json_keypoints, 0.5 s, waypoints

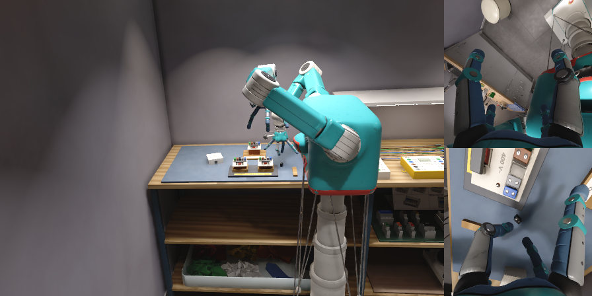R 203 -448 100, 0 0 -100, -40 -92 0, 25, tips 0 -19 123, 93 0 111, 0 19 123, -95 0 109. L 270 60 426, 1 50 -87, -1 -87 -50, 126, tips 0 73 123, 73 0 123, 0 -73 123, -73 0 123. Base. Camera 271 1370 864, 13 -92 -37, -99 -11 -7
{"right": {"points": [203.3, -448.8, 219.5, 211.9, -427.7, 99.6, 193.7, -469.2, 99.5], "thumb": [0.0, -19.3, 123.4], "index": [93.4, 0.0, 111.0], "middle": [0.0, 19.4, 123.1], "ring": [-95.3, 0.0, 109.2]}, "left": {"points": [269.2, 0.6, 530.1, 269.7, -3.3, 389.7, 270.7, 123.5, 462.1], "thumb": [0.0, 72.7, 123.1], "index": [72.8, 0.0, 123.1], "middle": [0.0, -72.8, 123.1], "ring": [-72.8, 0.0, 123.1]}, "base": [0.0, 0.0, 0.000]}

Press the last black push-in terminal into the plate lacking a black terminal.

{"right": {"points": [199.5, -450.7, 206.2, 208.8, -429.4, 86.3, 188.9, -470.6, 86.1], "thumb": [0.0, -19.9, 123.2], "index": [94.9, 0.0, 109.4], "middle": [0.0, 19.7, 123.3], "ring": [-96.3, 0.0, 108.2]}, "left": {"points": [270.4, 0.4, 529.8, 270.7, -3.5, 389.4, 271.8, 123.4, 461.8]}}
